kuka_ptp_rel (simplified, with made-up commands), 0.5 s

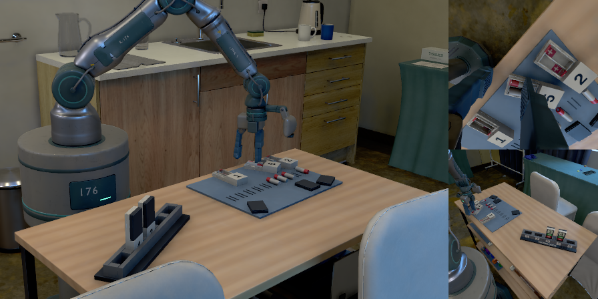R joints -68 43 99 -3 36 122, 253 530 37, 4 2 -100, 79 61 4, 55. Torso joints 125. Base. Camera 1773 -577 697, -80 51 -32, 53 84 2

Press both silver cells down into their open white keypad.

PTP_REL {A1 0.04, A2 -2.63, A3 0.40, A4 0.11, A5 2.11, A6 -0.17}
GRIP(55.7)
